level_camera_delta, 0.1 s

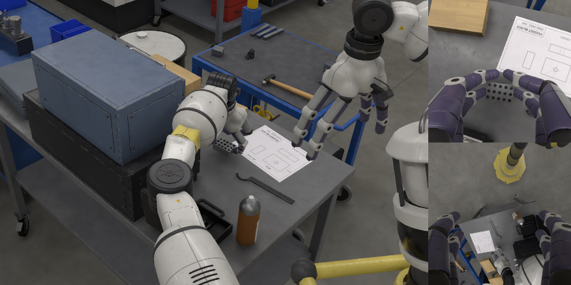R 366 784 1032, 0 100 0, -86 0 -51, 202, tips 29 -117 235, 29 116 235, -29 116 235, -29 -116 235. L 112 1200 1516, 13 93 35, 88 5 -47, 8, tips 29 20 228, 29 -13 226, -29 -48 234, -29 48 234. Camera 1269, 3 63 78, 100 -5 0

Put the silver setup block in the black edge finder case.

R500500500500500500500i500500500m500500500r500500500 L523474462499495499501t500499500i500500500m500534490r500466491
